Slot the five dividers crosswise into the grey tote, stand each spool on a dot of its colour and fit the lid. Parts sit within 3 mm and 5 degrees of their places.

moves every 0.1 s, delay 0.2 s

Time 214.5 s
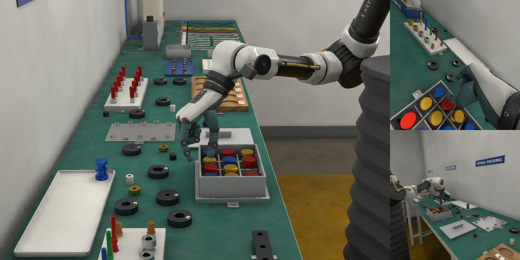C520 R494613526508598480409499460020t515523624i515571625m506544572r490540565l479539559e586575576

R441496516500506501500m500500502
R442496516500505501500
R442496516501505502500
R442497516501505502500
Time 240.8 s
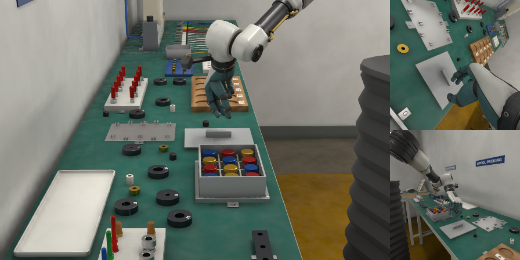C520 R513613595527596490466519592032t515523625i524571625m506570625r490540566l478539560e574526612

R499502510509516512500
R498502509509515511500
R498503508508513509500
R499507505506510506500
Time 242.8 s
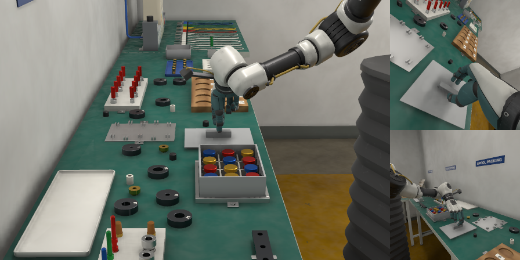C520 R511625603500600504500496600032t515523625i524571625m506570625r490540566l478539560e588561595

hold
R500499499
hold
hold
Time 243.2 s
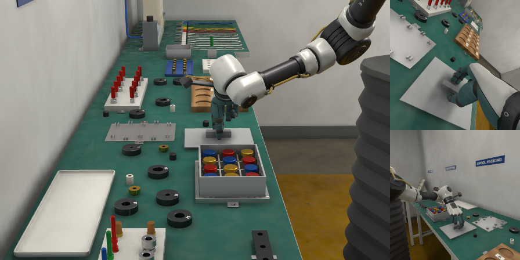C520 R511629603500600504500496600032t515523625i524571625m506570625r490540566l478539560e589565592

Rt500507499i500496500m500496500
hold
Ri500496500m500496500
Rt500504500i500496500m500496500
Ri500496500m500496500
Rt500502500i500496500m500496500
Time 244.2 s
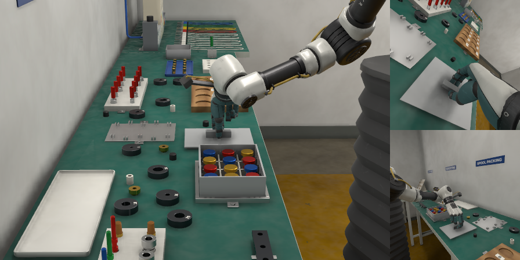C520 R511629603500600504500496600016t515531624i524562625m506562625r490540566l478539560e589565592

Ri500495500m500501500
Rt500503500i500499500m501500500
Rt500508498i499499499m500498499r500500498l500501499
Rt501513497i499497498m500495498r500500497l501500497
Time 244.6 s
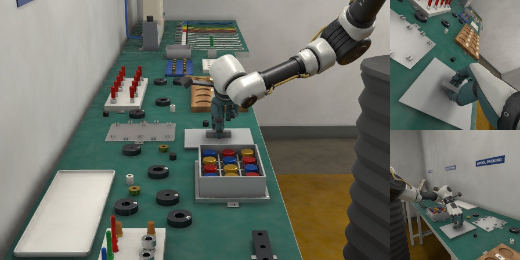C520 R511629603500600504500496600015t515528624i524557626m506558625r490540566l478539560e589565592

R500494499i499495498l501501497
R500485499t501512497i499494498m500495498r500500497
R500473497500498500500t501511497r500500497l501500497
R500464492500495500500r500500497l500500498
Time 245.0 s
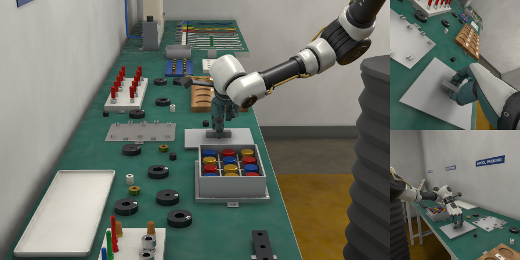C520 R511629603500600504500496600012t515531624i524558625m506558625r490540564l479539557e589564592

R501462484500490500500m499494498r500500497l500500498
R501470475500485500500r500500497l500500498
R502478470500481500500
R502483468500479499500r500501497l500501498
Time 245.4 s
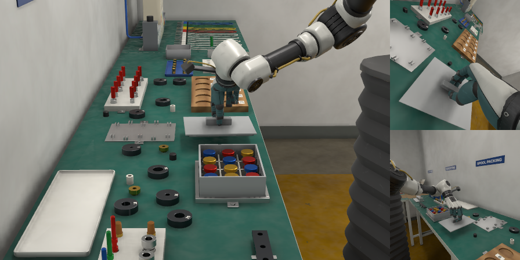C520 R511618601499600504494496600012t515531624i524557625m507558625r490540560l479540555e588554601

R502485468500478499500
R501489467500479500500
R501494467500479500500r499501499l500501499
R501497467500479500500
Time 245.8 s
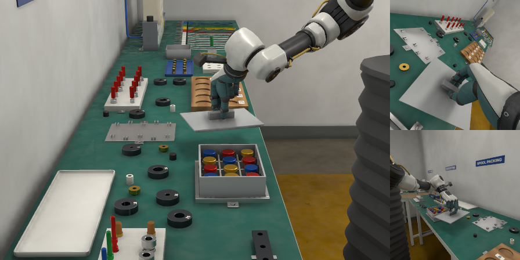C520 R512611590499600504468496595012t515531624i524557625m506557625r491541557l479540552e590551604

R501497468500479500500
R501498468499479500500r500502499
R502498468499479500500
R502498468500479500500
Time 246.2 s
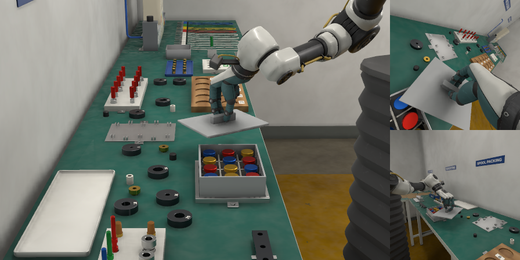C520 R512609578498600503444496583012t515531624i524557625m506557625r490541556l478541552e597559598

R502497467500479500500
R501497467500479500500
R501498467500479500500
R501498468500479500500
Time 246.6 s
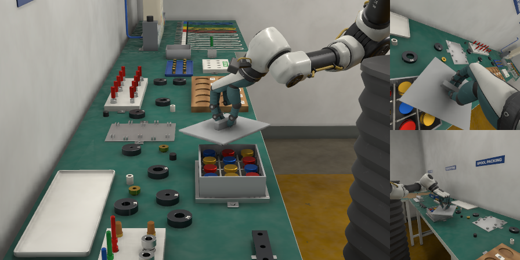C520 R513609567497600502424496565012t515531624i524557625m506557625r490543556l478542551e603567590

R502498468500479500500
R502497468500479500500
R502498468499479500500
R501498467499479500500
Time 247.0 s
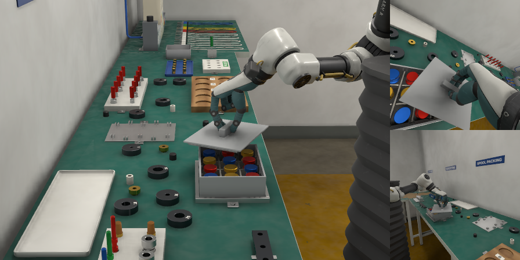C520 R513608555497600502409496541012t515531624i524557625m506557625r490543556l478542551e608573581

R501498469500480500500
R501498471500481500500
R501502477500485500500
R501507484500490500500
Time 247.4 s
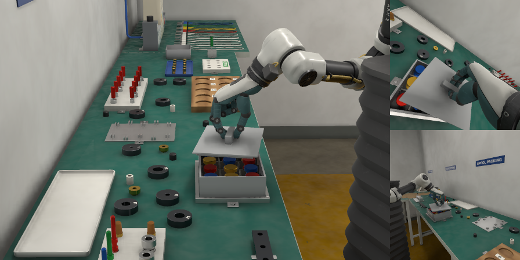C520 R514608544496600501401496516012t515531624i524557625m506557625r490543556l478542551e611578572

R501510491500495500500
R500508496
R500504498
hold
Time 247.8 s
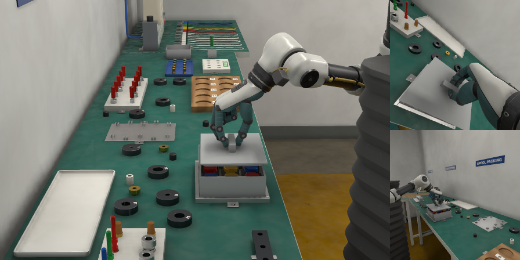C520 R514610537496600501400496501012t515531624i524557625m506557625r490543556l478542551e613580566

hold
hold
R498501499500499501500
R497504498501499501500
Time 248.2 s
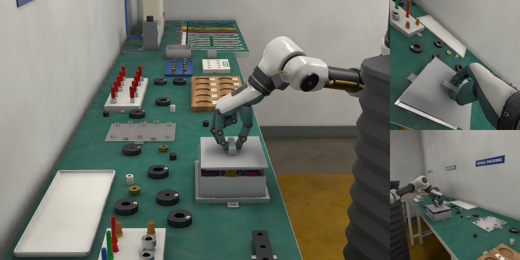C520 R514611537496600500400496500012t515531624i524557625m506557625r490543556l478542551e614580565

R498506499502499501500
R499507498
R499507499
R499507499
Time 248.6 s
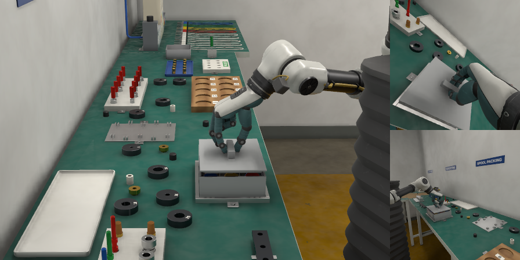C520 R514613537495600502400495499012t515531624i524557625m506557625r490543556l478542551e614580564

R500504499
hold
hold
hold
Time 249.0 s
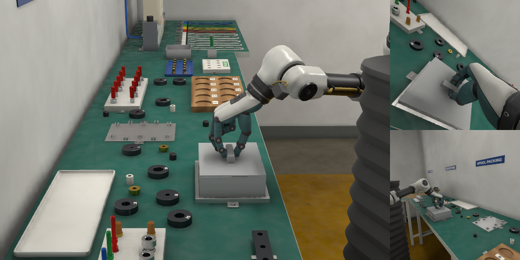C520 R513616537495600502400495499012t515531624i524557625m506557625r490543556l478542551e615581563

hold
Rt500505499i499497499m500497499
Rt500499500i500499500m500499500
Rt500498500i500502500m500502500
Rt500496500i500504500m500505500
Rt500493500i501511500m500511500r500499502l500499502
Rt500494500i500510500r500497503l500499504
Rt500499500i500506500m500506500r500499505l500499503
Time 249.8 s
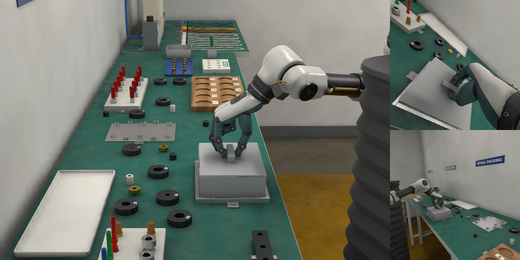C520 R514616537495600502400495499016t515528624i524559625m506560625r490543556l478542551e615581563

Rr500499503l501498503
R499495499r500501505l501498503
R499489499r500499505l501499503
R499479499r500499505
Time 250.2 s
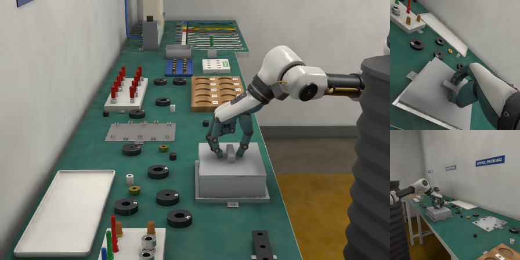C520 R514616537495600502400495499029t515524624i524568625m506569626r490541560l478540555e615581563

R500469498r500500502l500500502
R500461498r500500501
R500457498
R500461499
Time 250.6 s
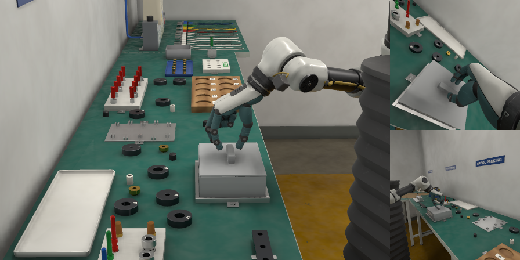C520 R514610537495600502400495499029t515525624i524568625m506569626r490540566l479539558e613580565

R499469499
R500481499
hold
hold
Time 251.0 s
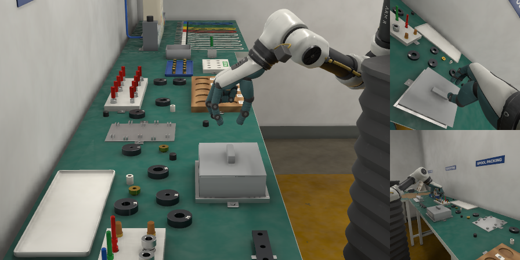C520 R514596537495600502400495499029t515525624i524568625m506569626r490540566l478539559e607579569

R499499498
hold
hold
R500499498
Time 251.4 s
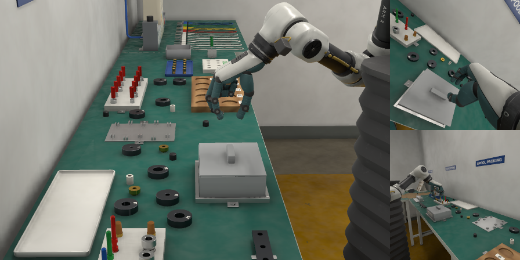C520 R514593537495600502400495499029t515525624i524568625m506569626r490540566l478539559e605579570

hold
hold
hold
hold
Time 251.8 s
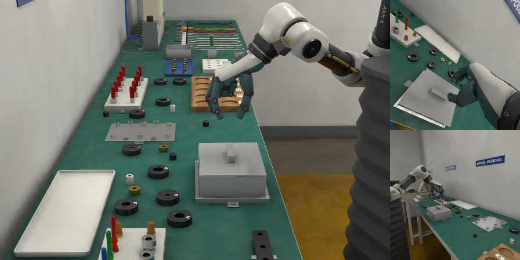C520 R514593537495600502400495499029t515525624i524568625m506569626r490540566l478539559e605579570

hold
hold
hold
hold
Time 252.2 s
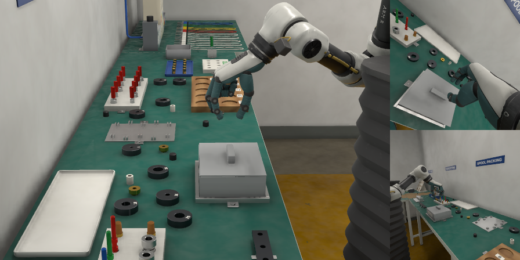C520 R514593537495600502400495499029t515525624i524568625m506569626r490540566l478539559e605579570

hold
hold
hold
hold
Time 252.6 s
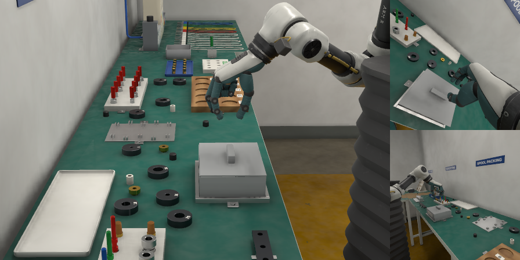C520 R514593537495600502400495499029t515525624i524568625m506569626r490540566l478539559e605579570

done
